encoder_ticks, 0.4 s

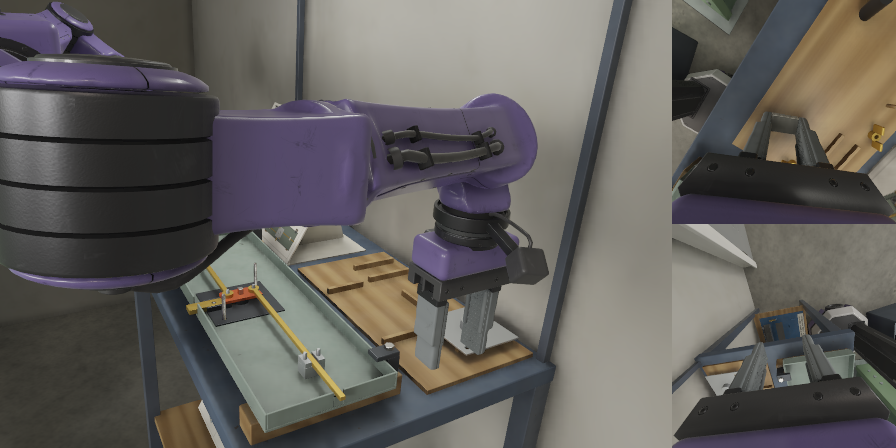R joints 145 83 31 108 63 101 81, 440 -433 174, 0 0 -100, -100 0 0, 51. L joints 124 69 22 125 -82 -79 11, 345 356 26, -9 19 -98, 90 43 0, 35. Torso joints 823. Base. Camera 92 -778 483, 47 80 -36, 87 -49 5
3697,2990,2398,3282,2765,3196,2970,51,3461,2839,2299,3473,1114,1153,2177,35,823,0,0,2048

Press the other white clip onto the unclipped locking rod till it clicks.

3698,2991,2398,3282,2764,3197,2970,51,3501,2856,2288,3489,1137,1119,2179,25,823,0,0,2048
